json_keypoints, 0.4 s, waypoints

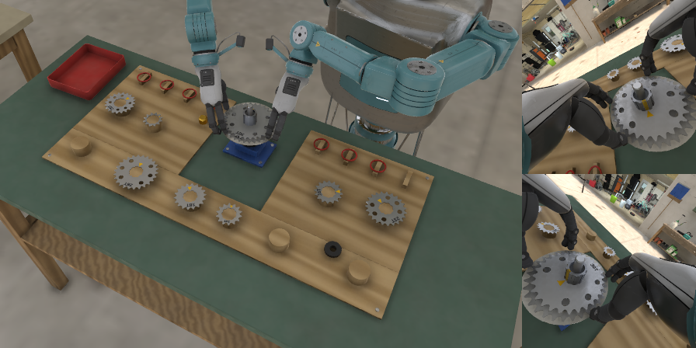R 536 -212 113, -13 18 -97, 84 55 -1, 69, tips 15 5 124, 24 88 126, 6 89 126. L 472 -97 115, 7 -18 -98, -90 -44 2, 67, tips 15 -6 125, 23 -88 126, 6 -88 125. Base. Camera 1150 370 960, -49 -37 -79, -62 79 2
{"right": {"points": [551.6, -233.4, 229.9, 499.1, -235.8, 113.3, 573.1, -187.2, 112.5], "thumb": [15.4, 5.0, 124.4], "index": [23.8, 88.4, 125.6], "middle": [6.0, 88.7, 125.6]}, "left": {"points": [463.5, -75.8, 232.7, 432.6, -116.2, 115.6, 510.7, -77.6, 114.2], "thumb": [14.6, -5.8, 124.6], "index": [23.2, -88.3, 125.6], "middle": [6.2, -87.8, 124.8]}, "base": [0.0, 0.0, 0.000]}

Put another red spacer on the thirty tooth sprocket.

{"right": {"points": [549.5, -236.0, 284.3, 497.3, -239.4, 167.7, 571.5, -191.7, 166.4], "thumb": [15.2, 5.5, 124.4], "index": [23.7, 88.3, 125.5], "middle": [6.0, 88.2, 125.6]}, "left": {"points": [460.9, -68.7, 291.1, 432.9, -106.2, 173.5, 505.7, -72.6, 172.8], "thumb": [14.6, -9.8, 124.6], "index": [24.2, -84.3, 125.6], "middle": [6.2, -82.8, 125.8]}}
